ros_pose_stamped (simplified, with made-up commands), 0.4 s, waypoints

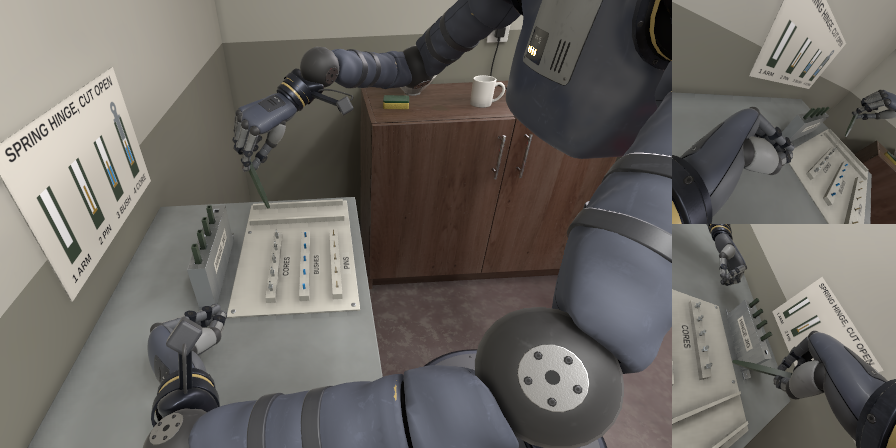R 559 -168 142, 42 2 -91, 66 68 32, 0, tips 15 36 125, 16 57 126, 7 44 68, -10 41 61, -21 40 55. L 592 139 67, -37 -86 -34, -92 40 0, 0, tips 14 -39 123, 21 -49 125, 4 -49 125, -12 -51 122, -28 -53 110. Base. Camera 436 547 499, -4 -81 -58, -100 7 -3
right_pose: {position: {x: 0.5587, y: -0.1683, z: 0.1419}, orientation: {x: 0.387, y: 0.896, z: 0.098, w: 0.194}}
right_gripper: {position: 0.0000}
right_thumb: {thumb_x: 0.0145, thumb_y: 0.0361, thumb_z: 0.1245}
right_index: {index_x: 0.0159, index_y: 0.0569, index_z: 0.1259}
right_middle: {middle_x: 0.0066, middle_y: 0.0442, middle_z: 0.0683}
right_ring: {ring_x: -0.0100, ring_y: 0.0412, ring_z: 0.0607}
right_little: {little_x: -0.0212, little_y: 0.0404, little_z: 0.0550}
left_pose: {position: {x: 0.5921, y: 0.1387, z: 0.0669}, orientation: {x: 0.450, y: -0.685, z: 0.315, w: 0.479}}
left_gripper: {position: 0.0000}
left_thumb: {thumb_x: 0.0138, thumb_y: -0.0394, thumb_z: 0.1234}
left_index: {index_x: 0.0214, index_y: -0.0486, index_z: 0.1250}
left_middle: {middle_x: 0.0038, middle_y: -0.0490, middle_z: 0.1245}
left_ring: {ring_x: -0.0123, ring_y: -0.0509, ring_z: 0.1218}
left_little: {little_x: -0.0276, little_y: -0.0531, little_z: 0.1096}
base: {forward: 0.0000, left: 0.0000, turn_left: 0.000}

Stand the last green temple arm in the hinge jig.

right_pose: {position: {x: 0.5776, y: -0.1453, z: 0.1804}, orientation: {x: 0.228, y: 0.911, z: 0.056, w: 0.339}}
right_thumb: {thumb_x: 0.0151, thumb_y: 0.0427, thumb_z: 0.1227}
right_index: {index_x: 0.0168, index_y: 0.0503, index_z: 0.1239}
right_middle: {middle_x: 0.0065, middle_y: 0.0441, middle_z: 0.0689}
right_ring: {ring_x: -0.0101, ring_y: 0.0414, ring_z: 0.0605}
right_little: {little_x: -0.0207, little_y: 0.0404, little_z: 0.0550}
left_pose: {position: {x: 0.5921, y: 0.1388, z: 0.0669}, orientation: {x: 0.450, y: -0.685, z: 0.315, w: 0.479}}
left_thumb: {thumb_x: 0.0143, thumb_y: -0.0422, thumb_z: 0.1228}
left_index: {index_x: 0.0221, index_y: -0.0506, index_z: 0.1250}
left_middle: {middle_x: 0.0039, middle_y: -0.0493, middle_z: 0.1239}
left_ring: {ring_x: -0.0123, ring_y: -0.0512, ring_z: 0.1217}
left_little: {little_x: -0.0275, little_y: -0.0535, little_z: 0.1096}
base: {forward: 0.0001, left: 0.0000, turn_left: 0.000}
